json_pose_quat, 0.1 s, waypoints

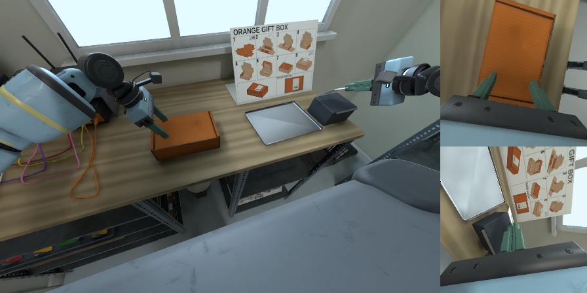R 478 -570 180, 81 -1 -58, 58 -2 81, 0. L 578 47 95, -2 -38 -93, -100 5 1, 69. Base. Head -18 53. Camera 187 -23 447, 57 -19 -80, -31 -95 0
{"right": {"position": [0.478, -0.570, 0.180], "rotation": [0.324, 0.636, 0.622, 0.321], "gripper": 0.000}, "left": {"position": [0.578, 0.047, 0.095], "rotation": [0.141, 0.676, -0.711, 0.131], "gripper": 0.069}, "base": [0.000, 0.000, 0.000], "head": [-0.315, 0.925]}

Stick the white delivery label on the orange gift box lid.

{"right": {"position": [0.486, -0.447, 0.190], "rotation": [0.304, 0.649, 0.630, 0.300]}, "left": {"position": [0.578, 0.047, 0.075], "rotation": [0.141, 0.673, -0.715, 0.127]}, "base": [0.001, 0.001, -0.001], "head": [-0.296, 0.921]}
